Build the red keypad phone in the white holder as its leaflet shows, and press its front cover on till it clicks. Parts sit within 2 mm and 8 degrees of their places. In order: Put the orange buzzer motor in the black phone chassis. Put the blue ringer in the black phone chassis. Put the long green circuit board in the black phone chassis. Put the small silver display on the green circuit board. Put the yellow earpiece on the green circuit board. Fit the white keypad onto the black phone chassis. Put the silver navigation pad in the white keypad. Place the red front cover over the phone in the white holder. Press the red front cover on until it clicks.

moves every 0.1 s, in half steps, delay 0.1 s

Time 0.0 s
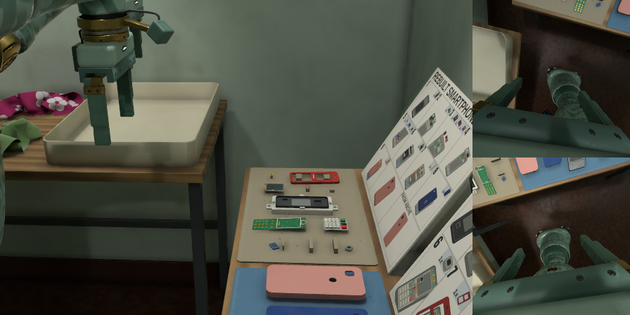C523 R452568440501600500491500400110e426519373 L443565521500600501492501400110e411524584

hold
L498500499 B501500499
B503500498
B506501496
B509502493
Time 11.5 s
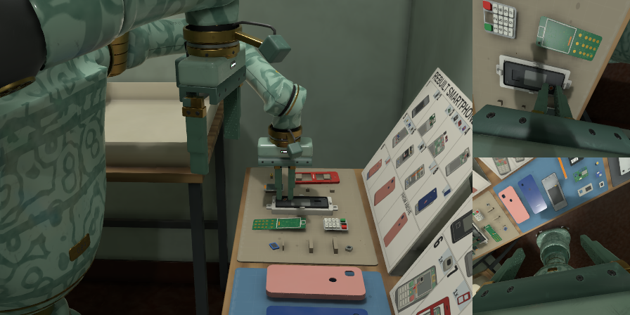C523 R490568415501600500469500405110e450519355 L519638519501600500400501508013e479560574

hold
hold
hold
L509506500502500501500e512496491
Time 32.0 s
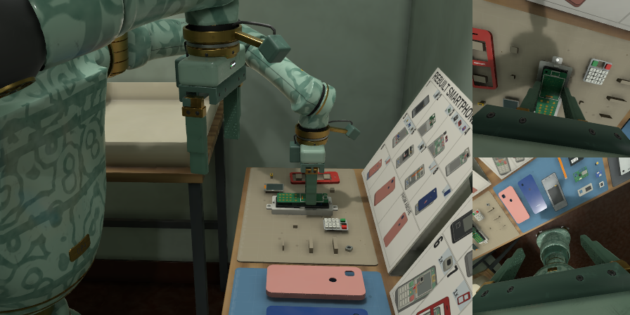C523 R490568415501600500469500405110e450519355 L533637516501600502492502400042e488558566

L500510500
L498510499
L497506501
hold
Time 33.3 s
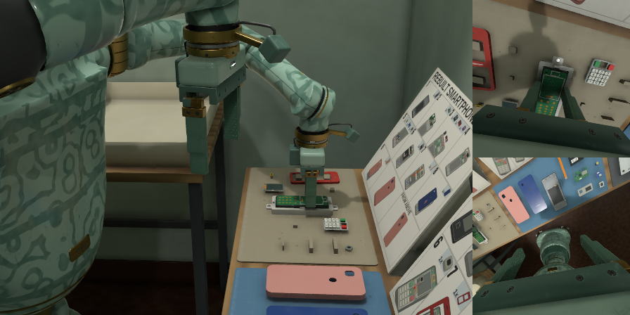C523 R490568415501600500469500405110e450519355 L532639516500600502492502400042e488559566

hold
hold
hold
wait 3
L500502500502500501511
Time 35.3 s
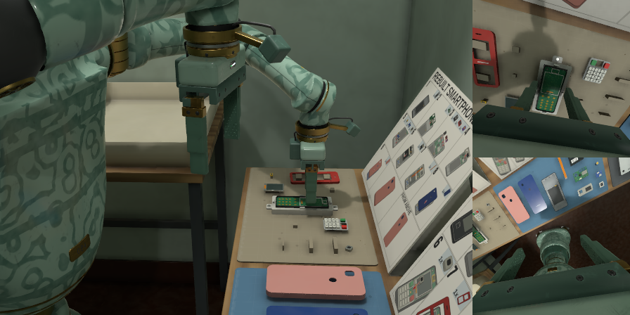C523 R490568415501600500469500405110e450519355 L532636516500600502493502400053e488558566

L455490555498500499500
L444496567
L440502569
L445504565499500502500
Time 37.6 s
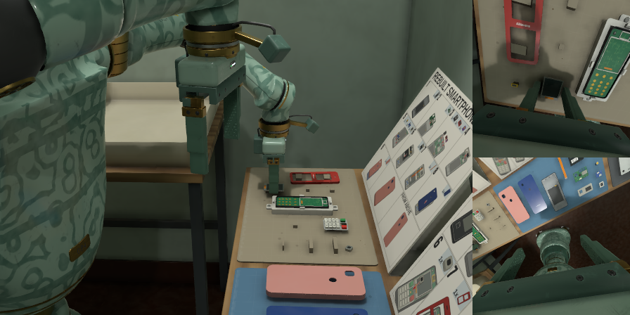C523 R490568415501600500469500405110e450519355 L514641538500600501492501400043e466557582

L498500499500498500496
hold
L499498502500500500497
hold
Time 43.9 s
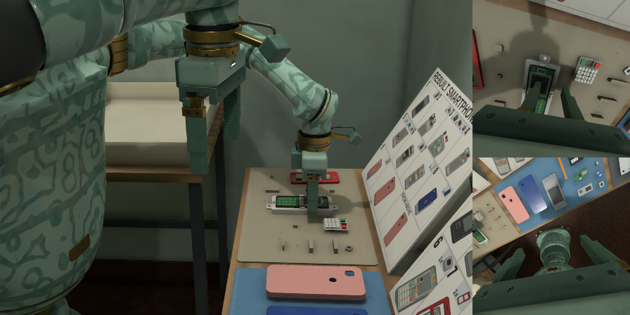C523 R490568415501600500469500405110e450519355 L533639510500600500493500400040e491559563

hold
L499500502
L500500500
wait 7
L499502502
hold
hold
L499496502
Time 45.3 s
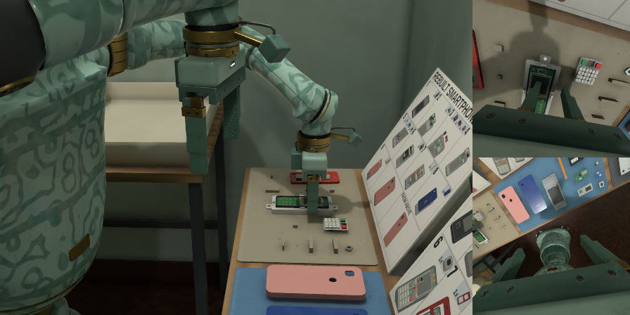C523 R490568415501600500469500405110e450519355 L533639511500600501493501400040e491559563

L499490502
L500484512
L499482522
L499486527
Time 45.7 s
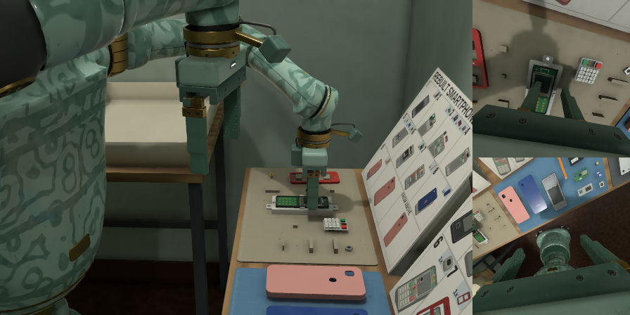C523 R490568415501600500469500405110e450519355 L533637512500600500493500400040e490558564

L500492525
L500496516
hold
hold
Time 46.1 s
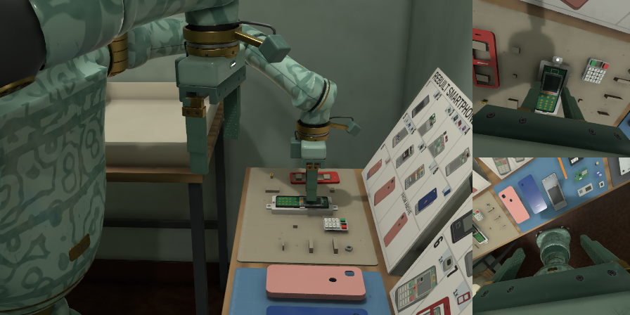C523 R490568415501600500469500405110e450519355 L533635517500600500493500400040e487558567

hold
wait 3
L492492518501480498473
L481486537501458498500
L474490550500444500500
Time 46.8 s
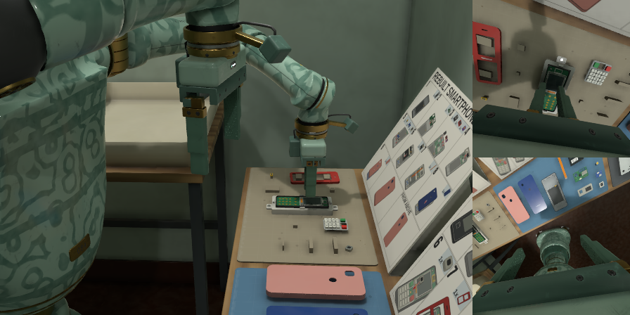C523 R491568415501600500469500405110e450519355 L532634519501600501503501400013e486557568

L473496556499438502500
L472498558500434500500
L472500558500434500500
L470500557500434500500
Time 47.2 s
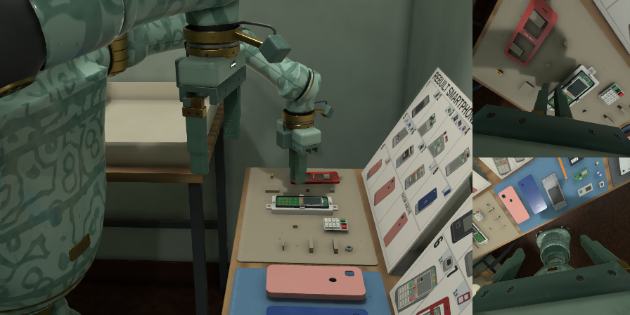C523 R491568415501600500469500405110e450519355 L526633531501600501548500412013e477556576

L470500557500436500500
L471498559500436500500
L471498559500436500500
L470500557502434501500
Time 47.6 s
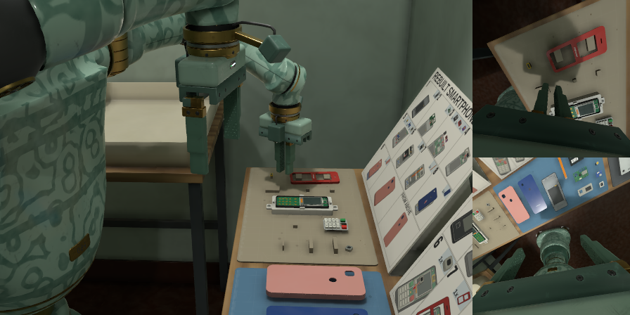C523 R490568415501600500469500405110e450519355 L520633543501600500583500445013e466556583

L471504555502436501500
L476512546500446500500
L483518534500458500500
L492512518500476500500
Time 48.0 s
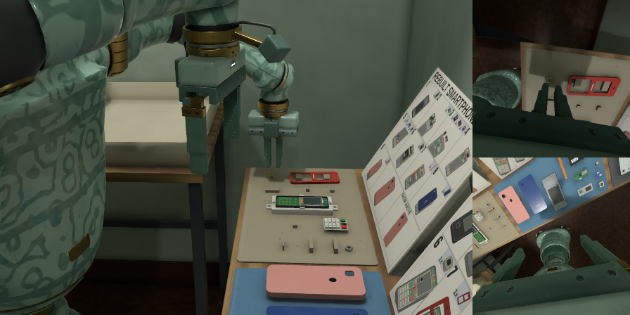C523 R490568415501600500469500405110e450519355 L514635554500600501599500486013e456555587

hold
hold
hold
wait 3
L498510499
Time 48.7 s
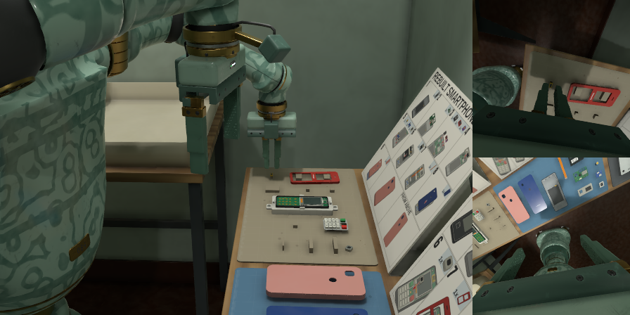C523 R490568415501600500469500405110e450519355 L514636555500600501600500492013e455555587

L497520501499500502500
L497520501
L500514500
L500510500
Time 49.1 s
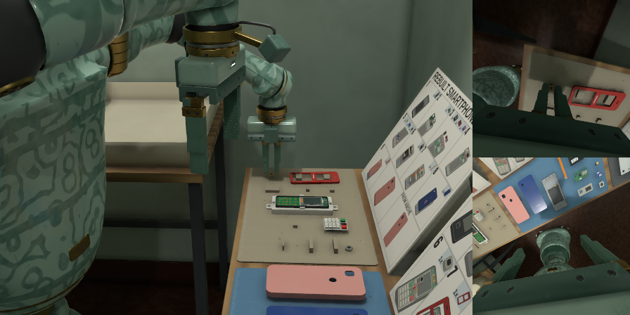C523 R490568415501600500469500405110e450519355 L513640555499600501600501492013e456555587

L498506499
L498502499
hold
L500500500
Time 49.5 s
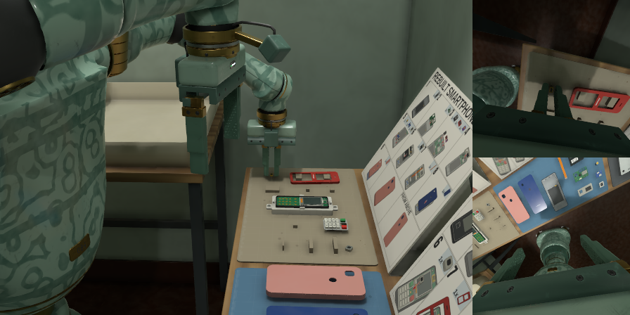C523 R490568415501600500469500405110e450519355 L513641555499600500600501492013e457556586

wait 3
L498498499500498500497
hold
L500500500500500500497
hold
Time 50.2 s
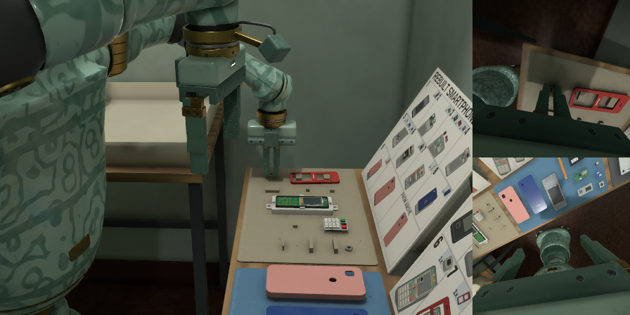C523 R490568415501600500469500405110e450519355 L513641555499600500600501493010e457556586

hold
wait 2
L497498501500500500509
hold
L500498500
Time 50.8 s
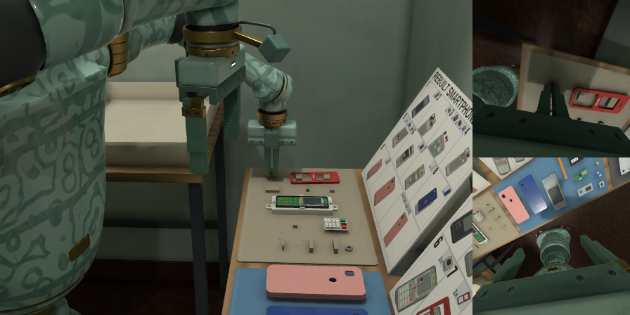C523 R490568415501600500469500405110e450519355 L513641555499600500600501493006e457556586

hold
L500500500
hold
hold
hold
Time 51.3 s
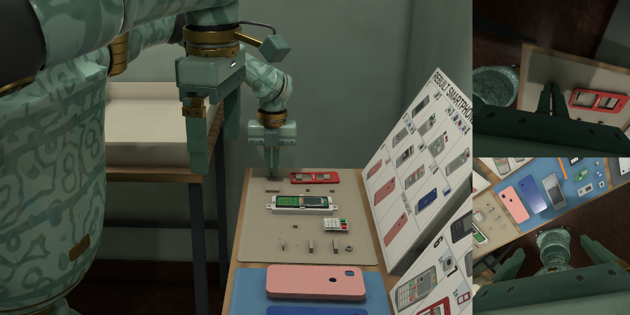C523 R490568415501600500469500405110e450519355 L513641555499600500600501493006e457556586

L503476495
L509454484
L526458458
L543474432
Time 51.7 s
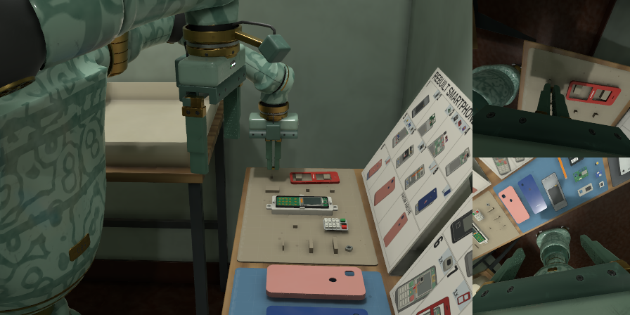C523 R490568415501600500469500405110e450519355 L515635553500600501600500493006e457555587

L555488419
L557496415
L556498414
L556498414
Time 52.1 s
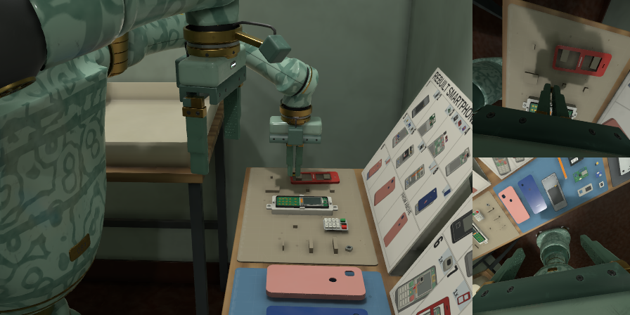C523 R491568415501600500469500405110e450519355 L527633536499600501600501493006e472557579

L555500419e573500440
L551506426e563502442
L535514446
L519522467
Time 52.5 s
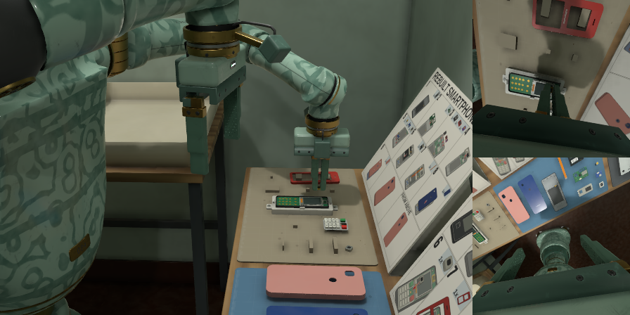C523 R491568415501600500469500405110e450519355 L538634519499600501600501493006e488558567

L508516486
hold
hold
L499498502
hold
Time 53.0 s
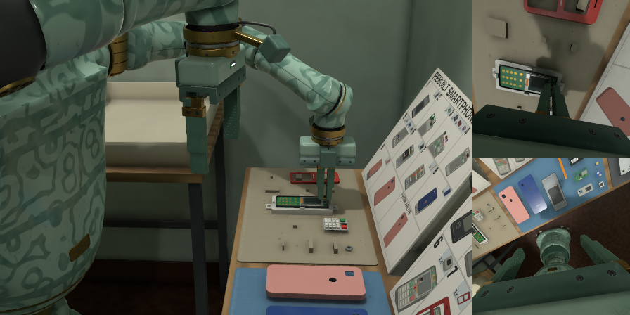C523 R490568415501600500469500405110e450519355 L540637516500600501600500493006e491560563

hold
hold
L499498502
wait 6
L500504500
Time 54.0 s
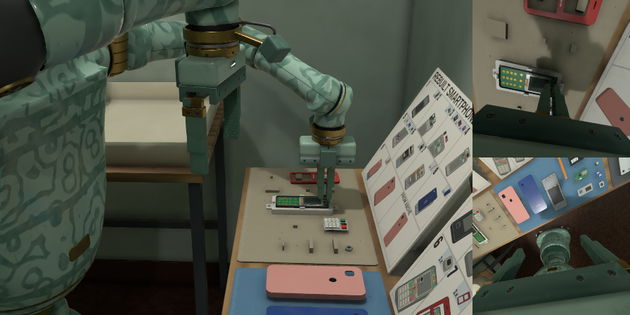C523 R490568415501600500469500405110e450519355 L540637517500600501600501493006e491560563

L500508500
L499508502501500498500
L499506502
hold
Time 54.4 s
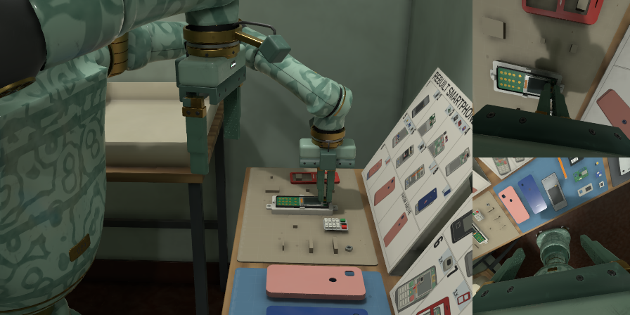C523 R491568415501600500469500405110e450519355 L540639517500600501600500493006e491560563

L500500500
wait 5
L500496500
L501494498
L501496498
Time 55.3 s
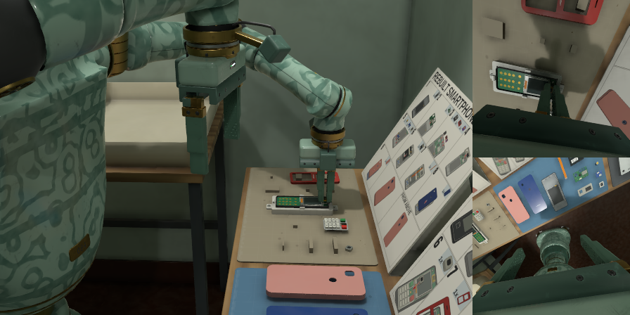C523 R490568415501600500469500405110e450519355 L540639517500600501600500493006e491560563

L498502499
hold
hold
hold
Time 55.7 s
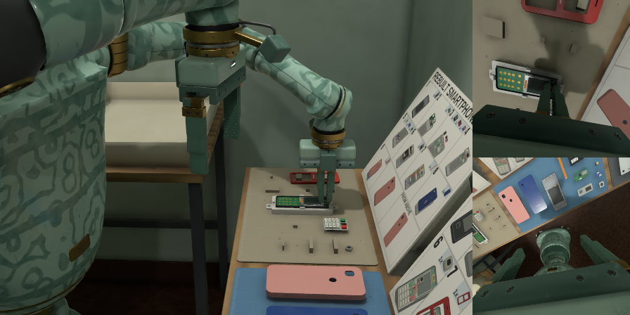C523 R490568415501600500469500405110e450519355 L540639517500600501600500493006e491560562

hold
L500500500
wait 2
L500496500
L498494499
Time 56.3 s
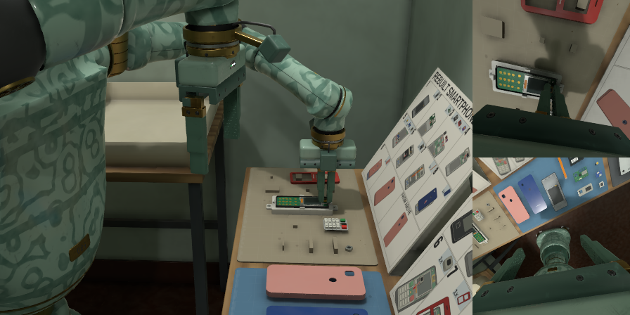C523 R490568415501600500469500405110e450519355 L540639517500600501600500493006e491560562

L498498499
L500502500
L500502500
hold
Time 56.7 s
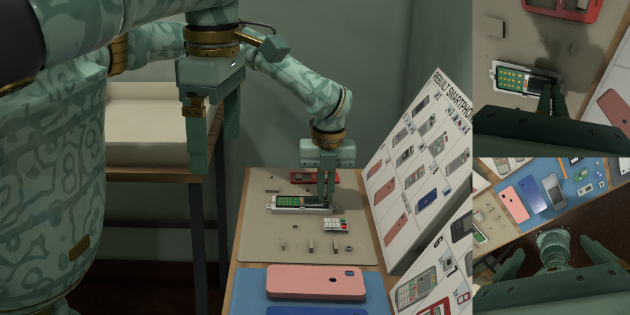C523 R490568415501600500469500405110e450519355 L540639516500600501600500493006e491560562

hold
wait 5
L498496499
L498494499500502500500
L500498500
